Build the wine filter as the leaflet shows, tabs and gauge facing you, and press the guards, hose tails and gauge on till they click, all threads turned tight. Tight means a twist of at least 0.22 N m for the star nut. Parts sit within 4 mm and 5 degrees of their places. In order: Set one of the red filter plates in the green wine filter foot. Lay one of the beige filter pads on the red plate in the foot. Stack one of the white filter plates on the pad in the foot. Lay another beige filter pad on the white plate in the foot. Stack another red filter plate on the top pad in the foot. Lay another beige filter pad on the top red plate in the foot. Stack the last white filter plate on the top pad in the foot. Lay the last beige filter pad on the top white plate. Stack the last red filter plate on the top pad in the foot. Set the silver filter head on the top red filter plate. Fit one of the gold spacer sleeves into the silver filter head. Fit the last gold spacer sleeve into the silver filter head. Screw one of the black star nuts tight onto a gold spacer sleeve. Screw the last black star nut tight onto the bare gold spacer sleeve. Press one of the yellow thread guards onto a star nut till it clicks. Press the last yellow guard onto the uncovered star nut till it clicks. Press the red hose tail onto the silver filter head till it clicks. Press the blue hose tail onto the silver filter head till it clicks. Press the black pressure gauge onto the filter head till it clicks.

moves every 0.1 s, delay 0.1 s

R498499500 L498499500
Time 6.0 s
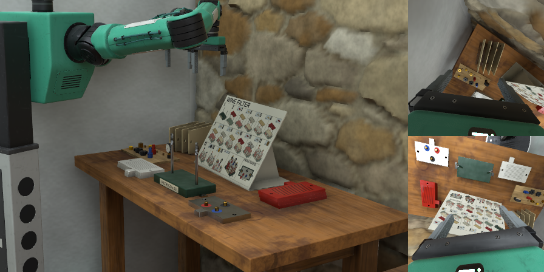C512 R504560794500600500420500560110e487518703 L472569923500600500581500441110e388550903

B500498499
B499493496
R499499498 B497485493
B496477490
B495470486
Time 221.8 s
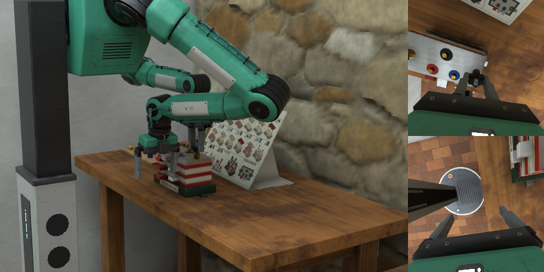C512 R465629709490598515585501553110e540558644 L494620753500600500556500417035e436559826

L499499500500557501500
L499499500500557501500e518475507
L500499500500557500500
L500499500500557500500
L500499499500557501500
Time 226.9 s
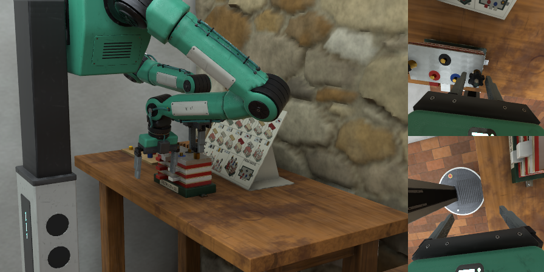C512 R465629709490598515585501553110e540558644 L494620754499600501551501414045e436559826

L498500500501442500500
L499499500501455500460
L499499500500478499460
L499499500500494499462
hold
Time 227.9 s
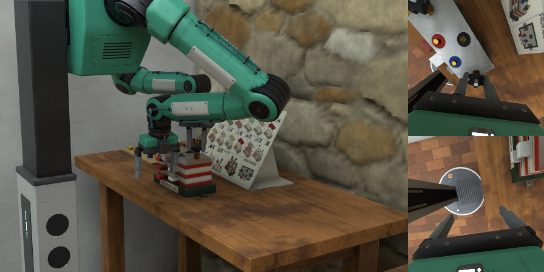C512 R465629709490598515585501553110e540558644 L494620753500600500595500470035e430567821

L498499500500559500500
L498499500500560501500
L498499500500560501500e518474511
L498499500499559501500
L498499500500559501500
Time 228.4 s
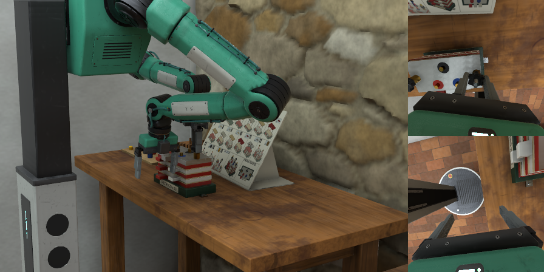C512 R465629709490598515585501553110e540558644 L494620753500600501518501402035e439555828

L498499500500559501500e518474506
L499499500500559501500
L499499500500558501500
L499499500499558501500e517475503
L499499500499558501500
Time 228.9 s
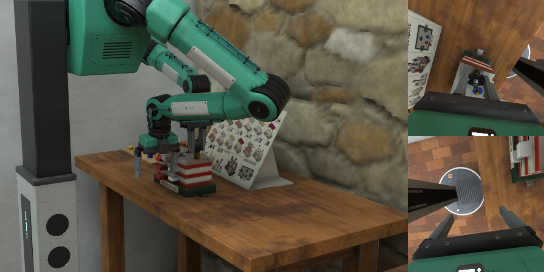C512 R465629709490598515585501553110e540558644 L494620753500600501428501431035e448542830

L499499500500558501500
L499499500500558501500e517475498
L499499500500559501500
L499499500501559501500
L499499500501558500500
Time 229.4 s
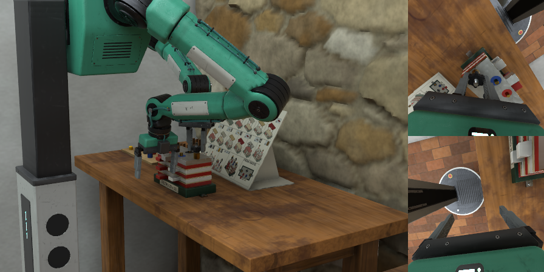C512 R465629709490598515585501553110e540558644 L494620753500600500405500532035e456529831

L499499500501558500500e517476493
L500499500501558500500
L500498500501559500500
L500498499501559500500
L500498499500558500500
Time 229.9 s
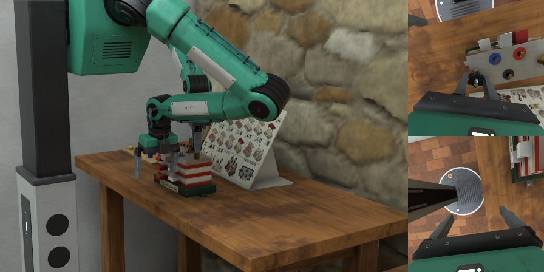C512 R465629709490598514585501553110e540558644 L494621753500600500495500600035e464517827

L500498499500554500500e515478488
L500498499500535500500
hold
L500498499500502500500
hold
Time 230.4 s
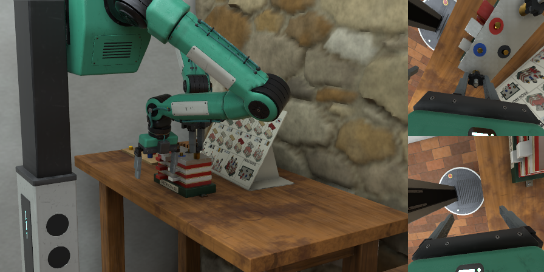C512 R465629709490598515585501553110e540558644 L493621754499600500555500584035e470509823

L500498499500500500511
hold
L499499499500499500500
hold
L498500500500496500500
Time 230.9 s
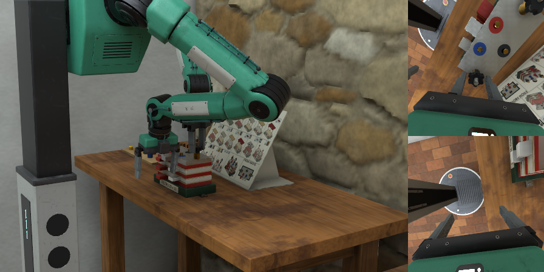C512 R465629709490598515585501553110e540558644 L494620753499600501555500584046e470509823

L498499500500475500500
L498499500500453499500
L498499500500442499500
L499500501500441500500
L499500500500440500500
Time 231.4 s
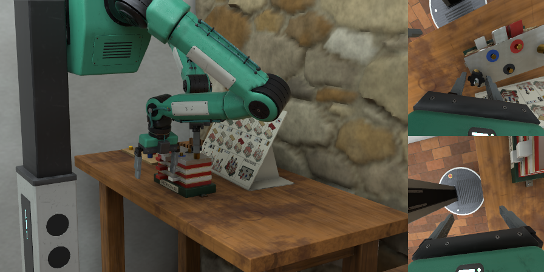C512 R465629709490598515585501553110e540558644 L494620753500600500489500599046e466515827

L499500500501440499500
L499499500501440499500e487521505
L499499499500441499500
L499499500500441500500
L498500500500440500500
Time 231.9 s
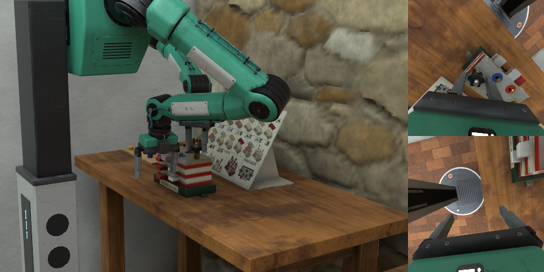C512 R465629709490598515585501553110e540558644 L494620753500600500410500544046e458527830

L499500500501440499500e485523501
L499500500501441499500
L499500500500441500500
L498500500500440500500e484523498
L498499500500440499500
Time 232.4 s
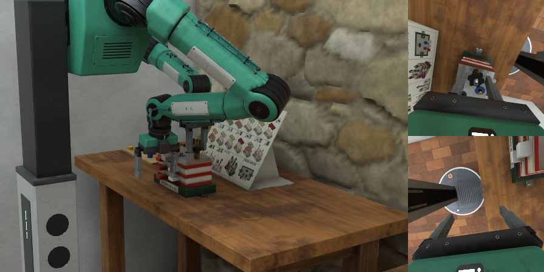C512 R465629709490598515585501553110e540558644 L494620754499600500428500431046e449541831

L499499499501441499500
L499500500501441500500e485523494
L499500500500441500500
L499500500500440499500
L499500499501444499460e485522491
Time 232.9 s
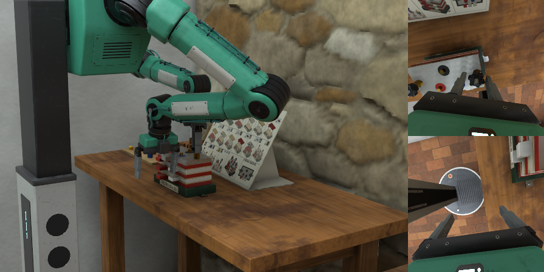C512 R465629709490598515585501553110e540558644 L494620754499600500530500405046e440553828

L499499499501465499460
L499499499500487500460
L498499500500498500500
hold
hold
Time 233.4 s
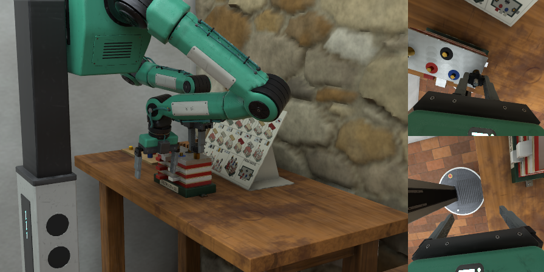C512 R465629709490598515585501553110e540558644 L494620753500600500567501426034e435560825

L499499500500524500500
L499499500500547500500
L499499500500555500500e517475510
L499499500500555501500
L499499500500556501500
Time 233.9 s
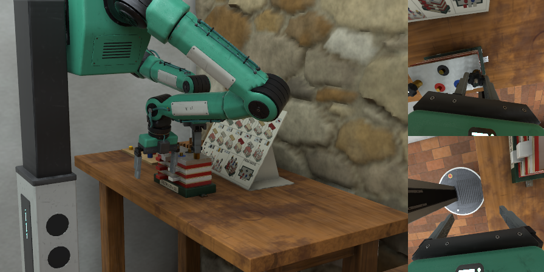C512 R465629709490598515585501553110e540558644 L494621753500600501509501400034e440553828

L499499500500556501500e517476506
L499499500500556501500
L499499500500555501500
L499499500500555501500e516477502
L499499500500556501500
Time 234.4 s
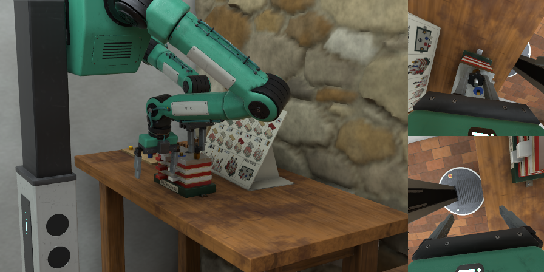C512 R465629709490598515585501553110e540558644 L494621753500600501419500441034e448541831

L499499499500556501500
L499498499500555501500e516476499
L499498499500555501500
L499498499500556501500
L499498499500556501500
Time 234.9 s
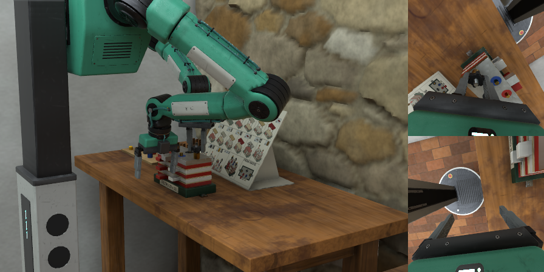C512 R465629709490598514585501553110e540558644 L494621754500600501405500530034e456529830

L499498499500556501500e516476494
L499498499500555501500
L499498499501555501500
L499498499501555501500
L499498499501556501500
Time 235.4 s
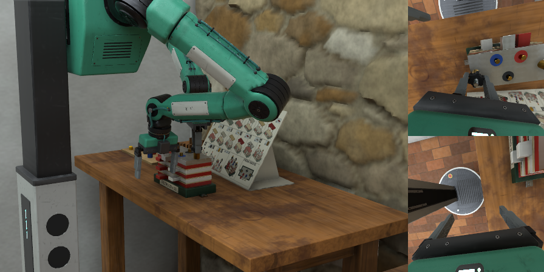C512 R465629709490598514585501553110e540558644 L494621753501600500487500599034e464518828

L499498499501556501500e517476487
L499498499501552501500
L499498500501533501500
hold
hold
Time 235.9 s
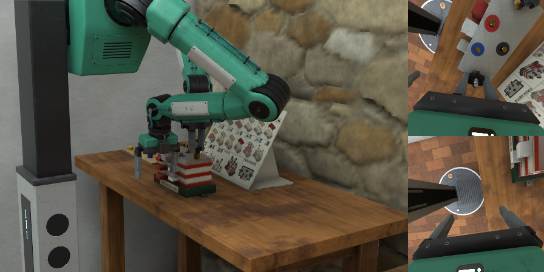C512 R465629709490598515585501553110e540558644 L494621753500600499562501578034e470508823

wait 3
L499497500
hold
hold
L499497500501500499512
hold
hold
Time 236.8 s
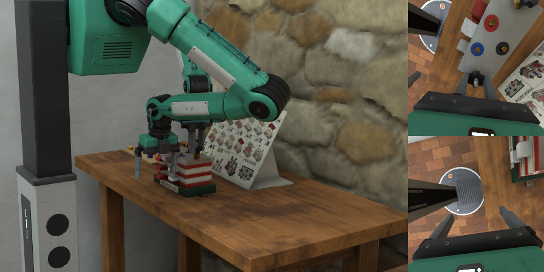C512 R465629709490598515585501553110e540558644 L494621753500600499563501578042e470508823

hold
L499500500501487500500
L499500500500464500500
L499499500500447500500
L498499500500442500500
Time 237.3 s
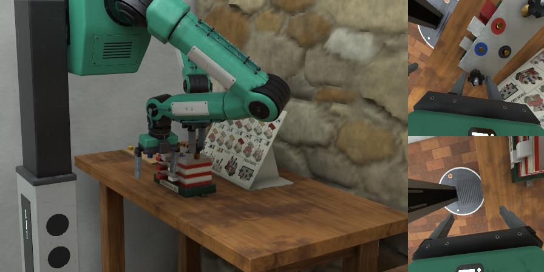C512 R465629709490598515585501553110e540558644 L494620753500600500542500591046e469510824

L498500500500442500500
L498500500500442499500e486521508
L499500500501441499500
L499499500501441500500
L499500500500441500500
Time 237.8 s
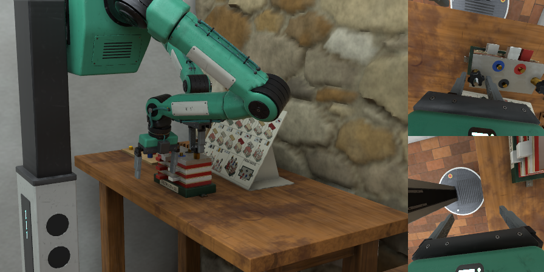C512 R465629709490598515585501553110e540558644 L494620753500600500440500580046e461522829

L499500500500442499500e485521505
L498500500500442499500
L498499500500442500500
L498499500500441500500
L499500500501442500500e486522499
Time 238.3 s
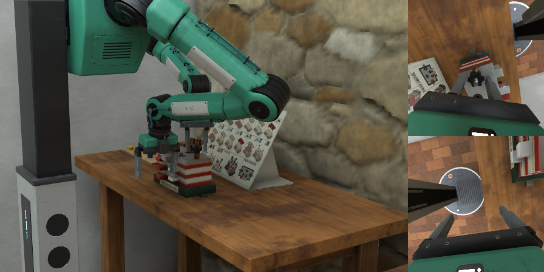C512 R465629709490598515585501553110e540558644 L494620753500600500401500483046e453534831

L499500499501442500500
L499500499500442499500
L499500499500442499500e484522497
L499499500500442500500
L499499500501441500500
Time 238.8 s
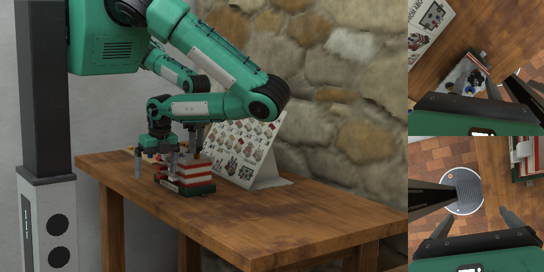C512 R465629709490598515585501553110e540558644 L494620753500600500459500409046e444547830

L498500500501441500500
L499500500501442499500e484522492
L499500500500442499500
L499499499500442499500
L498499499501442499500e484523486
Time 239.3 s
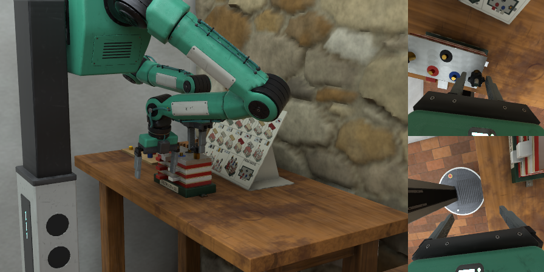C512 R465629709490598515585501553110e540558644 L494620754499600500570501429046e435560825

L499499499501455499460
L499500500500477500460
L499500500500494500463
hold
hold
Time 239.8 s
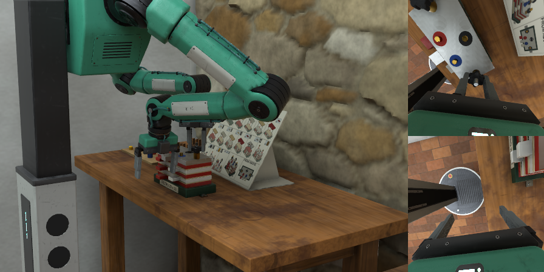C512 R465629709490598515585501553110e540558644 L494620753500600500599500485034e430567820

hold
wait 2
L498500500500525500500
L498500500500550500500e517478514
L499500500500560501500
L499500500500560501500
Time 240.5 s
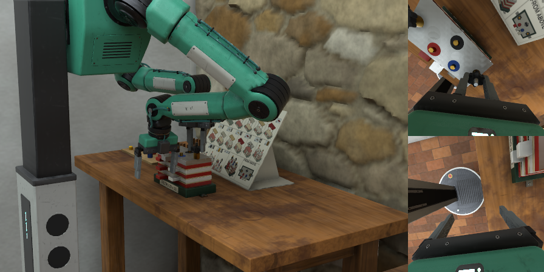C512 R465629709490598515585501553110e540558644 L494620753500600500587500451034e433563823

L499500500500560501500e518474511
L499500500500560501500
L499500500500560501500
L499500500500560501500e519474507
L499500500500560501500
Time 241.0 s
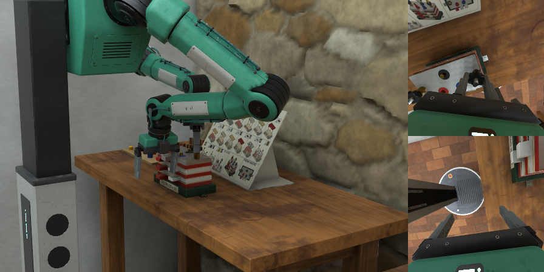C512 R465629709490598515585501553110e540558644 L494620753501600500494500400034e442550829

L499500500500560501500
L499499500500560501500e519475501
L499499500501560501500
L499499500501560501500
L499499500501560501500
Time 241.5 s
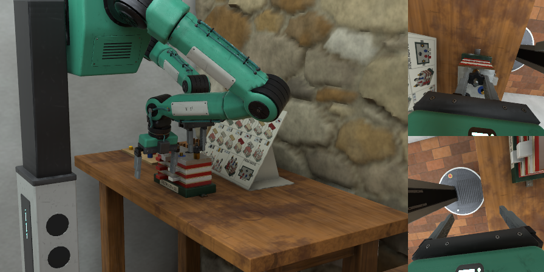C512 R465629709490598515585501553110e540558644 L494620753501600500408501462034e451537831

L499499499501559501500e519475495
L499499499501559501500
L499499499501560501500
L499499499501560501500e518477492
L499499499501560500500
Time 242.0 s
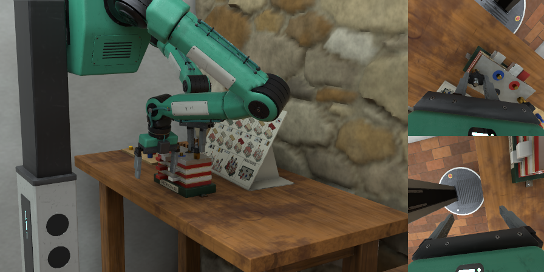C512 R465629709490598514585501553110e540558644 L494621753500600499425501566034e459524830

L499499499501560500500
L499499499501560500500e518476488
L499499499501558500500
L499499499501549500500
L499499499501537500500
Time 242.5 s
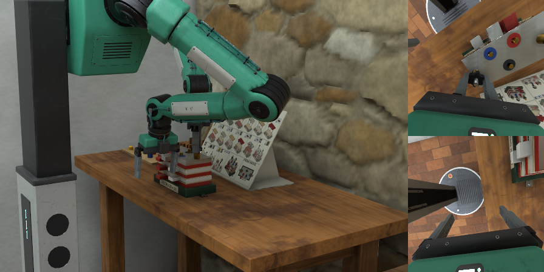C512 R465629709490598514585501553110e540558644 L494621753499600499524501597034e468512825

L499499500501521500500
hold
hold
hold
hold
hold
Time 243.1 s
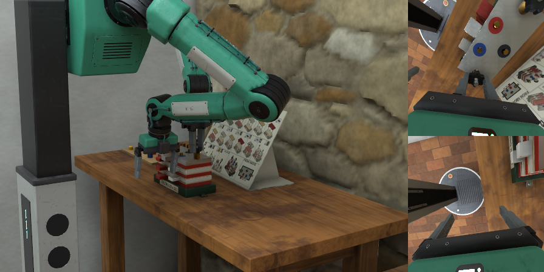C512 R465629709490598515585501553110e540558644 L494621754499600500556501583034e470509823

L499500499
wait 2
L499500499501511499500
L499500499501522499500
L499500499501527499500
L499500499500526499500
L499500499500517499500
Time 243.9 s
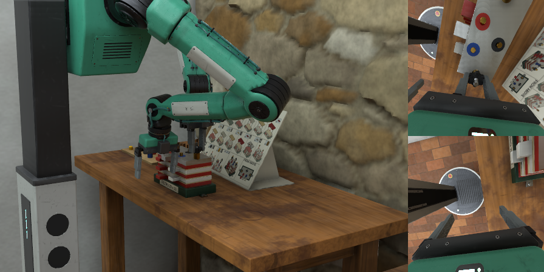C512 R465629709490598514585501553110e540558644 L494621754499600500577500564034e472506822

hold
L499500499500503500500
hold
hold
L499500499500502500514
hold
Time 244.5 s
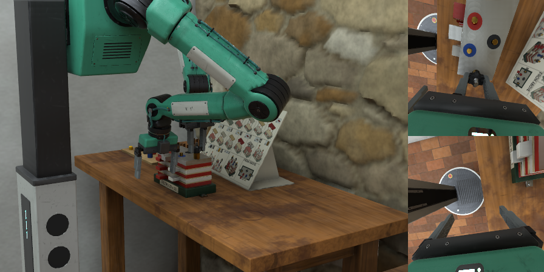C512 R465629709490598515585501553110e540558644 L494621754499600500583500556034e473505821

L499500500
hold
L499498501
L499491500
L499481500500499500500e499484503
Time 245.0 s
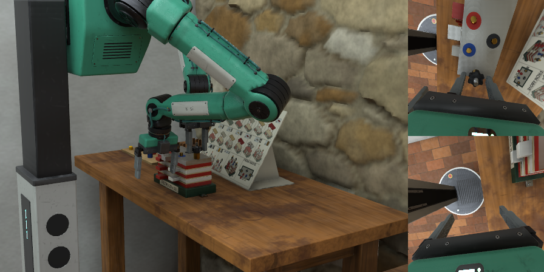C512 R465629709490598515585501553110e540558644 L494620753499600500584501555048e473505820

L498469503500496499500e496476506
L496462508500491499482
L491469519500479500500
L487482530500467500500
L485492539500458500500e459508539
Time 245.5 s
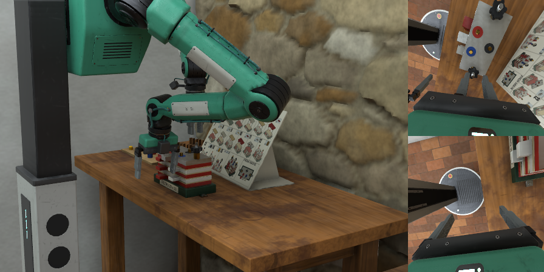C512 R465629709490598515585501553110e540558644 L492605759500600500569500572030e468494827

L484497545500453500500e450517543
L482500547500451500500
L482500546500450500500
L483500544500450500500
L483499545501450500500
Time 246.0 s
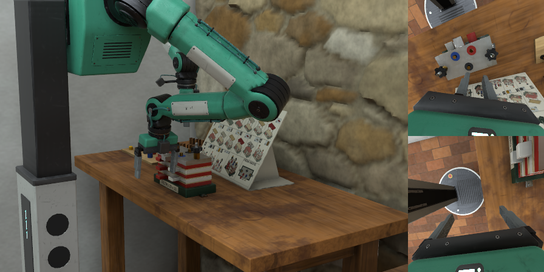C512 R465629709490598514585501553110e540558644 L483604783500600500487500599030e442499847

L483501545501450500500
L483504545500450500500e454506514
L484508545500450500500e455506512
L484511545501450500500e459506509
L483514545501451500500e462508506
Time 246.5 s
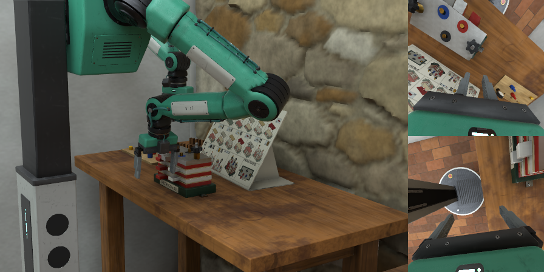C512 R465629709490598514585501553110e540558644 L475607808500600500412500548030e415502856

L484514545500451500500e464508504
L484514544500450500500e468509502
L484514544501450500500e472507501
L484514545501450500500e475506500
L484513545501450499500e478506499
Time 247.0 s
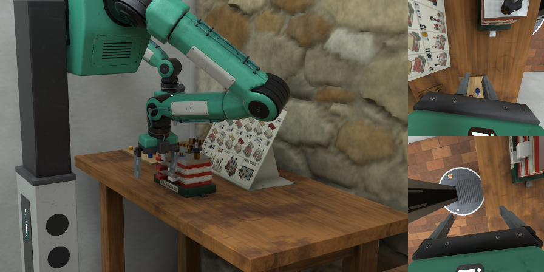C512 R465629709490598514585501553110e540558644 L466615833499600500409500458030e396506858

L484513544500451499500e481504499
L483514544500451500500
L483514544500450500500
L484513544501450500500
L484513544501450500500
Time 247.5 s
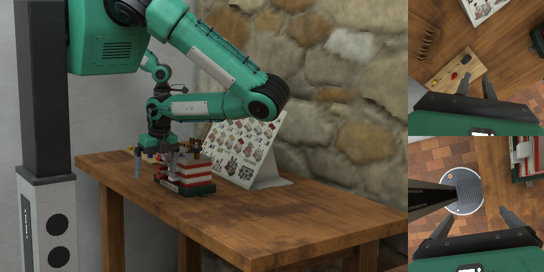C512 R465629709490598514585501553110e540558644 L457623858500600500481500402030e385509858

L484513544500450500500e499506499
L484514544500451499500e502506499
L485513544501451499500e507508500
L484514544500450500500
L484514544500450500500
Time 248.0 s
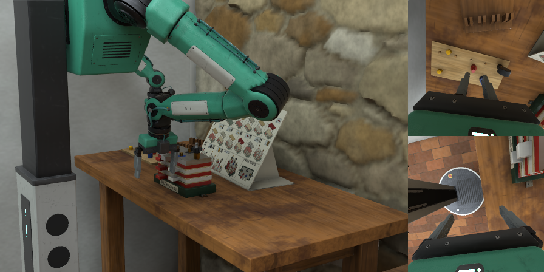C512 R465629709490598514585501553110e540558644 L449631882500600500567500426030e384513857

L484517543500452500500
L485519540501455500500
L489520531501465500500
L493518520501476500500e520519496
L496512509501488500500
